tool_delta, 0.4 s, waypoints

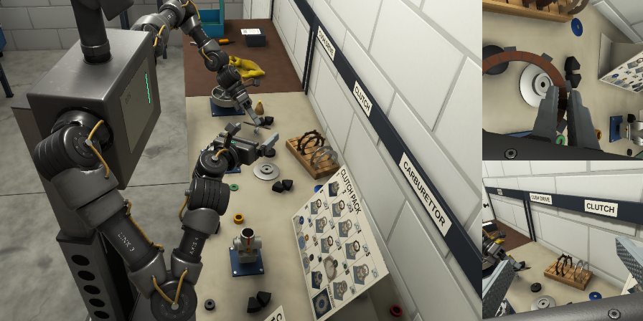R 57 667 889, 55 7 83, 83 -15 -54, 110. L 88 927 1306, 56 63 -53, -3 -62 -78, 11. Base. Camera 1105, 2 65 76, 100 -3 0

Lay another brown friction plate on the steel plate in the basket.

R500500500 L388515475491488575495
